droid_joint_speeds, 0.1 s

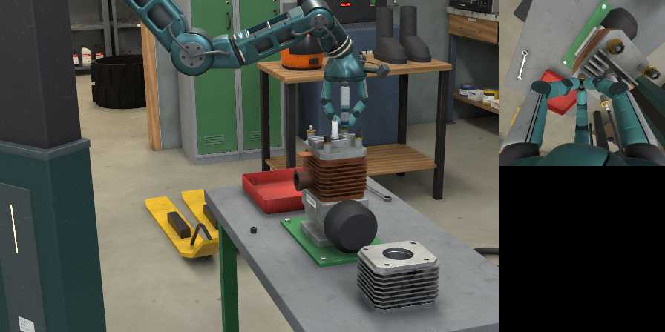R joints 55 30 81 15 -74 157, 407 -411 259, 0 0 -100, -86 52 0, 9, tips 0 -13 150, 10 6 151, -12 7 150. Torso joints 828. Base. Camera -1030 -1163 664, 78 55 -30, 57 -82 -3

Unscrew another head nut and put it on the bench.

[0.00, 0.00, 0.00, 0.00, 0.00, 0.00, 1.00, 0.000, -0.017, 0.005, 0.016, 0.012, 0.012, -0.015, 0.006, 0.008, 0.000, 0.000, 0.000, 0.00]
